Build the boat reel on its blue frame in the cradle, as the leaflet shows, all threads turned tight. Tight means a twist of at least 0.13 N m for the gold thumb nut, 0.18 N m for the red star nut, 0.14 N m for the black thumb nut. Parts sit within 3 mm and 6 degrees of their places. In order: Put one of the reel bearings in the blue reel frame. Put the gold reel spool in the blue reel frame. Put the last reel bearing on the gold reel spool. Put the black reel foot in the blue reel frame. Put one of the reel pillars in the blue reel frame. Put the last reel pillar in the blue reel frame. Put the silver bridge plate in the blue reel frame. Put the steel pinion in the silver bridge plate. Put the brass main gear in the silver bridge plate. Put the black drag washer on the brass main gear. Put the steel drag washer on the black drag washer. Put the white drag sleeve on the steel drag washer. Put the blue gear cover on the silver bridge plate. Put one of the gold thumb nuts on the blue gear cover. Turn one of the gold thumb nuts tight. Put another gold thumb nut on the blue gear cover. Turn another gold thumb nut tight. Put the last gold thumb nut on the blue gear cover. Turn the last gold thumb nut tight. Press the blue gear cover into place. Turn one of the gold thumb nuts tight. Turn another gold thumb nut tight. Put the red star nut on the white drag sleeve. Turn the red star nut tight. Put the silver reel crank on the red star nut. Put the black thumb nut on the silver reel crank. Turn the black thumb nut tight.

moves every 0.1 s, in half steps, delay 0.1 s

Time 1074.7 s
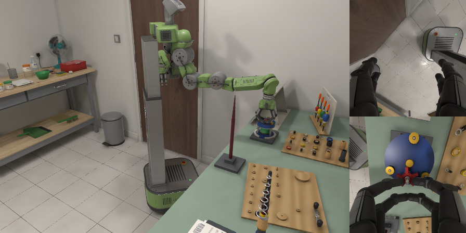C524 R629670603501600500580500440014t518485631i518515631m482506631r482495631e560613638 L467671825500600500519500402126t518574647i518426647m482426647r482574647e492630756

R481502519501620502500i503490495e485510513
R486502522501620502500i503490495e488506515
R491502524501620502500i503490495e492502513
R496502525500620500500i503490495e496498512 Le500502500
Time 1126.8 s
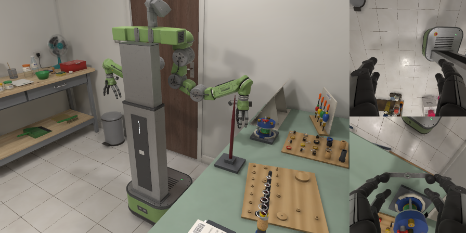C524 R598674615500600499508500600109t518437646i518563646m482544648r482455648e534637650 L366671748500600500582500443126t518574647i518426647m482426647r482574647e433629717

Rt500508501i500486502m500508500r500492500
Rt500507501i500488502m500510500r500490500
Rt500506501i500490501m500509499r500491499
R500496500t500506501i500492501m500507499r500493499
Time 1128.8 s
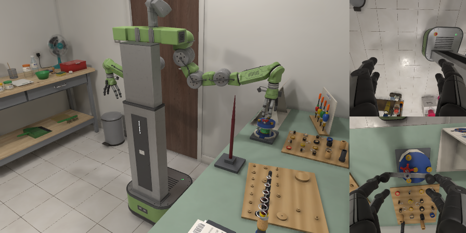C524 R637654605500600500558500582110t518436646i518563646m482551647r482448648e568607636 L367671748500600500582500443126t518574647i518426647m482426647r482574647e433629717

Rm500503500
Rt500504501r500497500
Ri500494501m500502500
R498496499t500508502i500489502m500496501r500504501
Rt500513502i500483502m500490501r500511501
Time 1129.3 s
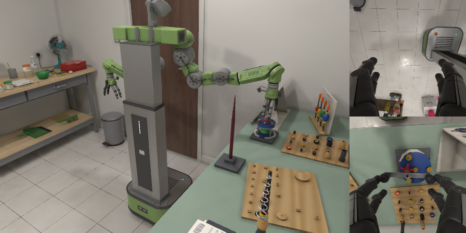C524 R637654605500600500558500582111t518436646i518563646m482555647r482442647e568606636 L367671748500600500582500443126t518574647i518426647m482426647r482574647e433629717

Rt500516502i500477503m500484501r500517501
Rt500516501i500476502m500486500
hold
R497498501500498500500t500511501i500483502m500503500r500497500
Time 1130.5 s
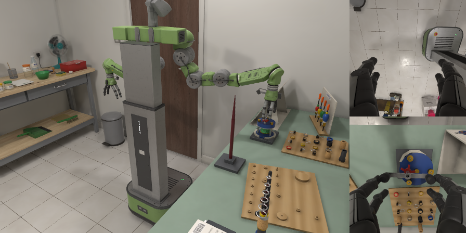C524 R636657605500600500554500584110t518437646i518564646m482553647r482445647e568609637 L367671748500600500582500443126t518574647i518426647m482426647r482574647e433629717

Ri500492502
Ri500492501
R497500501t500510501i500486501m500495500r500505500
R497508501t500513502i500481502m500490501r500510501
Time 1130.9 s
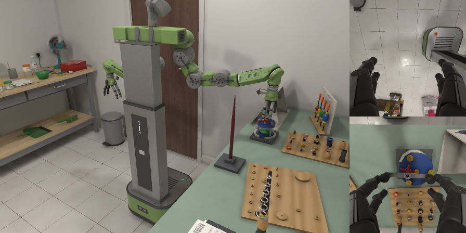C524 R637657605500600500554500584110t518437646i518563646m482554647r482444647e568609637 L367671748500600500582500443126t518574647i518426647m482426647r482574647e433629717

R497518501t500515502i500479502m500488501r500512501
R497516501t500512501i500482502m500494500r500506500
R498510499t500507501i500489502m500501500r500499500
R498502499498498499500t500502501i500497501r500496500
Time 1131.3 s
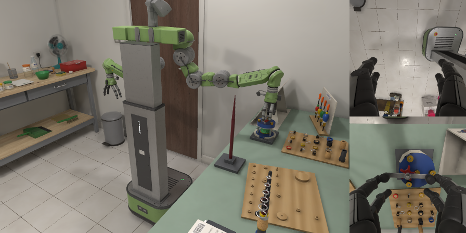C524 R636660605500600500554500584109t518437646i518563646m482544648r482454648e567611637 L367671748500600500582500443126t518574647i518426647m482426647r482574647e433629717

Rt500499500i500501500m500505500r500495500
Rt500499500i500501500m500504500r500496500
Rt500498500i500502500m500504500r500496500
Rt500498500i500502500m500504500r500496500
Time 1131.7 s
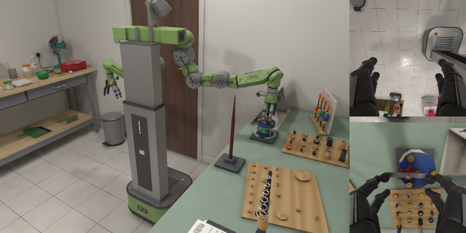C524 R636661605500600500553501585113t518435646i518565645m482549648r482449648e567611637 L367671748500600500582500443126t518574647i518426647m482426647r482574647e433629717

Rt500495500i500505500m500510500r500490500
Rt500493500i500507500m500518499r500484499
Rt500496501i500504501
Rt500500501i500500501m500511499r500491499
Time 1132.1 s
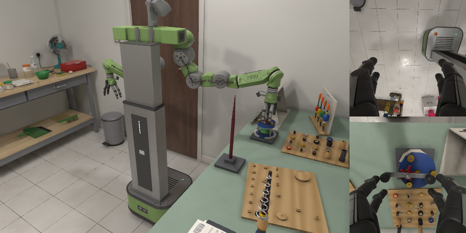C524 R636661605500600500553500585126t518429646i518571645m482562648r482437648e567611637 L367671748500600500582500443126t518574647i518426647m482426647r482574647e433629717

Rr500496499
hold
hold
hold
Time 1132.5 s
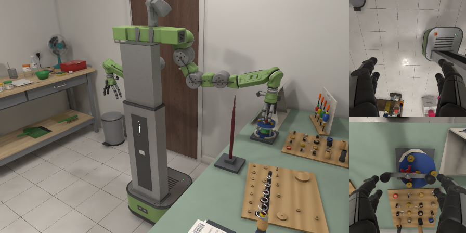C524 R636660605500600500553500585124t518430647i518570646m482569647r482431647e567611637 L367671748500600500582500443126t518574647i518426647m482426647r482574647e433629717

R497474501
R497452501t500503500i500496501m500498500r500503500
R495448502t500509500i500491501m500493500r500508500
R489464504t500512500i500488500m500489500r500512500
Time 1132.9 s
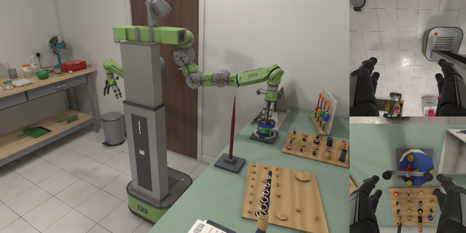C524 R636654605500600499553500585121t518432647i518569647m482568647r482432647e567607637 L367671748500600500582500443126t518574647i518426647m482426647r482574647e433629717

R482476505500496500500t500510500i500489500m500490500r500511500
R475484506502494501500t500506500i500490500m500490500r500511500
R471490506500494500500t500504500i500489500m500490500r500511500
R470494507500494500500t500504500i500489500m500490500r500511500
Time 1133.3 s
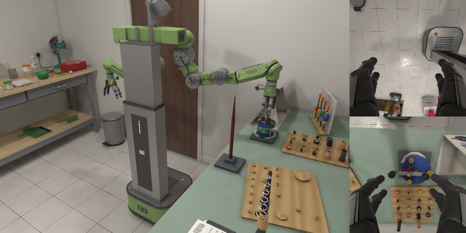C524 R633650606500600500551500586097t518443647i518557647m482557647r482444647e565606637 L367671748500600500582500443126t518574647i518426647m482426647r482574647e433629717

R470498507500492500500t500506500i500489500m500490500r500511500
R471498508502492501500t500508500i500489500m500489500r500512500
R470500507502492501500t500508500i500489500m500489500r500512500
R471504506500494500500t500508500i500488500m500489500r500512500
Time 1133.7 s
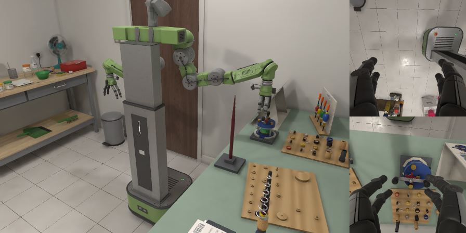C524 R628650607500600500547500589078t518450647i518544647m482545647r482457647e560607639 L367671748500600500582500443126t518574647i518426647m482426647r482574647e433629717

R470512507500494500500t500508500i500488500m500488500r500512500
R471518508499494502500t500508500i500488500m500488500r500512500
R470520507499492502500t500510500i500488500m500487500r500511500
R470520507500492500500t500512500i500494500m500494500r500506500
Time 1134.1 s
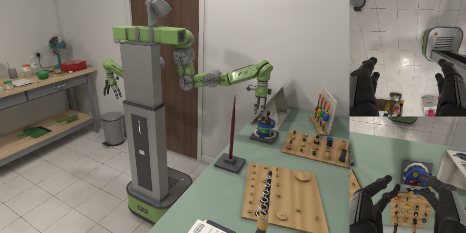C524 R621653609500600499542500591051t518461647i518529647m482530647r482473647e553612642 L367671748500600500582500443126t518574647i518426647m482426647r482574647e433629717

R470520507502492501500t500512500i500495500m500494500r500504500
R471522508502494501500t500509499i500498499m500498499
R471520508500494500500t500503499i500492498m500491498r500507498
R470522507500494500500t500503500i500499500m500498500r500501500
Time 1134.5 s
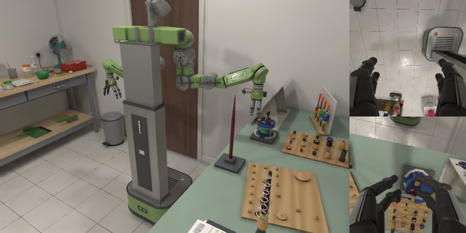C524 R616657610500600500537500593034t518473647i518523647m482524647r482478647e549615643 L367671748500600500582500443126t518574647i518426647m482426647r482574647e433629717

R470522507500492500500t500502499i500498499m500497499r500502499
R470520507500492500500t500507499i500493498m500493498r500507498
R470520507500492500500t500503500i500502500m500501500r500498500
R470522507500494500500t500503499i500497499m500496499r500503499
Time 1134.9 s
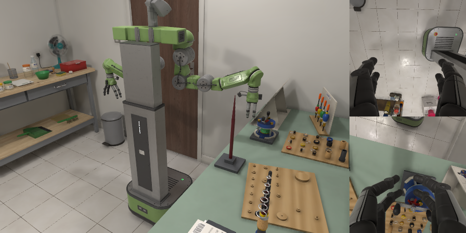C524 R609662612501600500532500595023t518478646i518517645m482518645r482483645e542620646 L367671748500600500582500443126t518574647i518426647m482426647r482574647e433629717

R471522508499494502500t500499501i500505502m500505502r500494502
R471522508499494502500i500504501m500504501r500496501
R473522509500494500500
R474526507502494501500
